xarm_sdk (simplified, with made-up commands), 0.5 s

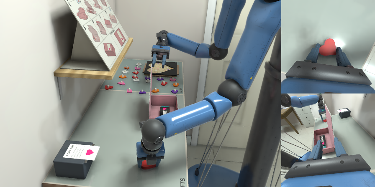R 424 -178 209, 12 91 -40, 99 -11 4, 40. L 455 347 17, 7 -37 -93, -99 -17 0, 55. Base. Camera 443 1093 704, 5 -88 -47, -100 -6 1
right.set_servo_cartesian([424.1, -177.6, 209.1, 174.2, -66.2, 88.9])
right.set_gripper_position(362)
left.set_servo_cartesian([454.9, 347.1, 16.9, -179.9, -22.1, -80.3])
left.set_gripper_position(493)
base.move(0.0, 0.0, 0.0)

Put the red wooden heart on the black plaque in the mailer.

right.set_servo_cartesian([424.2, -177.6, 209.1, 174.2, -66.2, 88.9])
left.set_servo_cartesian([441.3, 324.9, 65.3, -179.8, -22.0, -82.0])
left.set_gripper_position(404)
